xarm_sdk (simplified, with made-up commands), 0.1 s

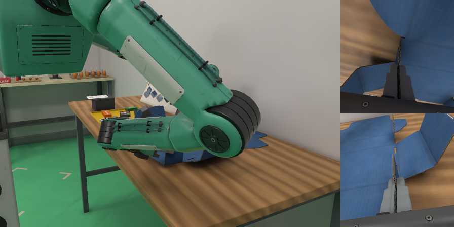R 373 -130 57, 91 2 -41, 2 -100 0, 2. L 644 118 67, -49 0 -87, 1 -100 -1, 2. Base. Camera -101 -846 392, 54 81 -25, 83 -55 0
right.set_servo_cartesian([373.4, -129.7, 57.1, -179.8, -65.7, 0.8])
right.set_gripper_position(14)
left.set_servo_cartesian([643.9, 118.0, 67.3, -179.3, 29.6, 1.2])
left.set_gripper_position(14)
base.move(0.0, 0.0, 0.0)

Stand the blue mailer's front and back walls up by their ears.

right.set_servo_cartesian([383.0, -129.6, 65.1, -179.8, -56.0, 0.7])
right.set_gripper_position(0)
left.set_servo_cartesian([634.7, 118.3, 74.1, -179.3, 21.8, 1.2])
left.set_gripper_position(0)
base.move(0.0, -0.1, 0.0)
